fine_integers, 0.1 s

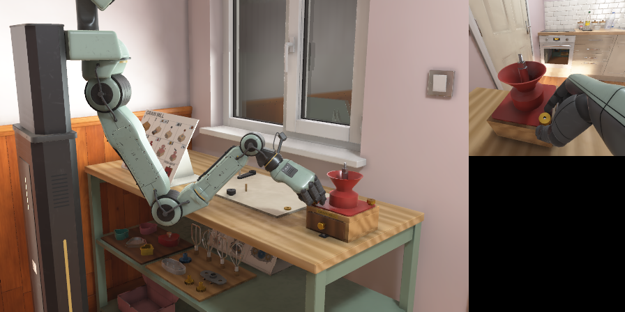R 576 -403 101, 60 1 -80, 2 -100 0, 18, tips 19 30 149, 20 82 150, 8 52 89, -13 49 79. Base. Camera -444 -1419 573, 56 80 -23, 82 -57 0
57578,-40281,10098,-29775,-369,-9831,1823,1925,2987,14867,2007,8237,14992,778,5203,8946,-1336,4863,7947,0,0,0

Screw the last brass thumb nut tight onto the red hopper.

57595,-40304,10178,-29768,-471,-9832,1825,1941,2981,14866,1969,8247,14960,788,5225,8890,-1342,4915,7868,-9,0,0
